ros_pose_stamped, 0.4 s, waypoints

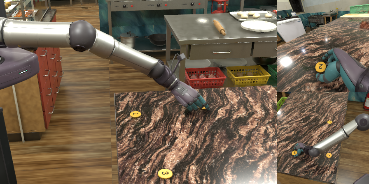R 596 588 15, 25 62 -74, 93 -38 0, 37, tips 15 11 124, 15 83 125, 6 43 74, -10 40 66, -21 39 60. Camera 1214 -522 688, -58 68 -44, 76 65 -1
pose: {position: {x: 0.5958, y: 0.5884, z: 0.0154}, orientation: {x: -0.775, y: -0.521, z: -0.297, w: 0.200}}
gripper: {position: 0.0372}
thumb: {thumb_x: 0.0148, thumb_y: 0.0108, thumb_z: 0.1241}
index: {index_x: 0.0153, index_y: 0.0829, index_z: 0.1253}
middle: {middle_x: 0.0062, middle_y: 0.0431, middle_z: 0.0737}
ring: {ring_x: -0.0100, ring_y: 0.0403, ring_z: 0.0662}
little: {little_x: -0.0211, little_y: 0.0391, little_z: 0.0598}

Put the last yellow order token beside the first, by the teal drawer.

pose: {position: {x: 0.5973, y: 0.5886, z: 0.0102}, orientation: {x: -0.775, y: -0.521, z: -0.298, w: 0.200}}
gripper: {position: 0.0373}
thumb: {thumb_x: 0.0150, thumb_y: 0.0107, thumb_z: 0.1241}
index: {index_x: 0.0153, index_y: 0.0831, index_z: 0.1253}
middle: {middle_x: 0.0062, middle_y: 0.0431, middle_z: 0.0738}
ring: {ring_x: -0.0102, ring_y: 0.0405, ring_z: 0.0654}
little: {little_x: -0.0212, little_y: 0.0392, little_z: 0.0593}
